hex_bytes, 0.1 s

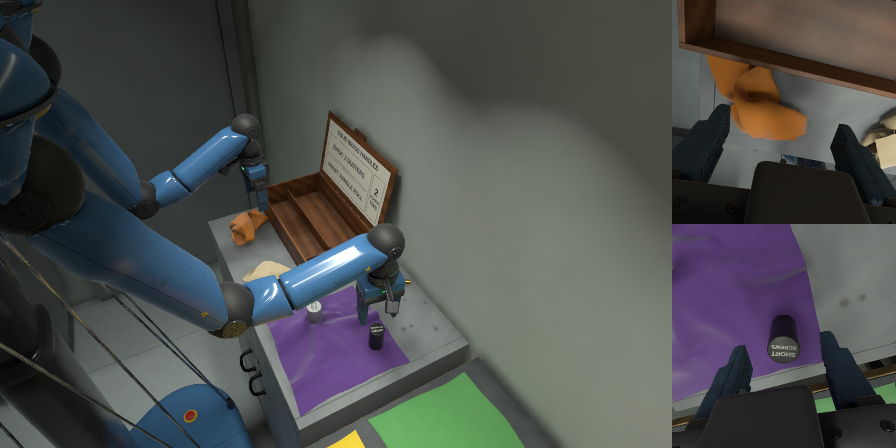R 95 780 598, -1 100 0, 95 1 33, 64. L -235 743 997, 0 100 0, 50 0 -87, 94. Base. Camera 880, 0 65 76, 100 0 0

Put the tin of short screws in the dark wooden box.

7BE7F781680380074F51A800800800800800800000800800800
